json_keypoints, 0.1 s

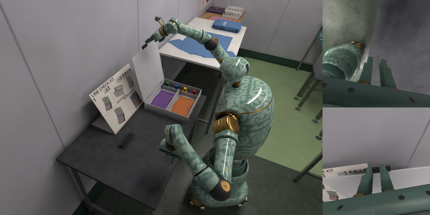R 756 -125 1235, 79 6 -61, 8 -100 2, 16. L 325 441 904, -1 0 -100, 100 0 -1, 16. Base. Camera 175 998 1765, 28 -70 -66, -91 -42 6
{"right": {"points": [660.8, -131.3, 1307.7, 754.3, -106.5, 1234.4, 757.3, -142.6, 1234.9]}, "left": {"points": [326.0, 441.4, 1023.7, 342.8, 441.4, 903.5, 306.5, 441.3, 903.9]}, "base": [0.0, 0.0, 0.000]}

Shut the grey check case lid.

{"right": {"points": [686.4, -120.9, 1297.6, 785.1, -102.9, 1229.4, 785.2, -139.3, 1229.6]}, "left": {"points": [326.8, 441.5, 1023.1, 343.4, 441.5, 902.9, 307.1, 441.4, 903.4]}, "base": [0.0, -0.1, 0.000]}
